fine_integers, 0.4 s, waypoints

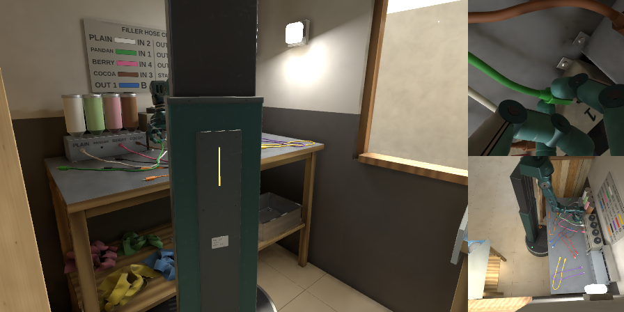R 471 113 49, 40 15 -90, 84 33 43, 22, tips 0 29 106, 12 7 150, -13 7 150. Base. Camera -789 169 298, 92 -31 -25, -32 -95 1
47137,11261,4925,16073,23482,5264,2212,0,2930,10592,1240,716,14992,-1253,723,14988,0,0,0

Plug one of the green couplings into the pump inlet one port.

47741,11503,4965,16116,23518,5279,751,0,2921,10598,-938,-571,13426,919,-561,13426,8,0,1
